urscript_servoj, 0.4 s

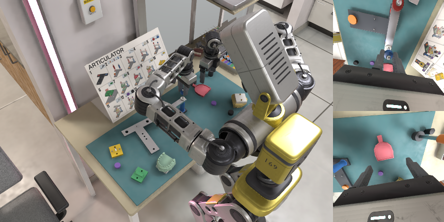R joints 95 47 -100 99 -87 83 42, 462 -214 115, 0 0 -100, 17 -99 0, 94. L joints 98 10 -95 85 98 -87 162, 440 -20 157, 0 0 -100, 100 -4 0, 23. Torso joints 387. Base. Camera -203 657 1138, 48 -43 -77, -67 -74 -1
servoj([1.6605, 0.8140, -1.7450, 1.7216, -1.5269, 1.4546, 0.7297]) # right
rq_move(38) # right
servoj([1.7034, 0.1678, -1.6585, 1.4786, 1.7074, -1.5193, 2.8276]) # left
rq_move(202) # left
set_torso([0.387])
set_base([0.000, 0.000, 0.0000])

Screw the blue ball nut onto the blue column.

servoj([1.6592, 0.1700, -1.6837, 1.4886, 1.6662, -1.4818, 2.8355]) # left
rq_move(255) # left
set_base([0.000, 0.000, -0.0001])
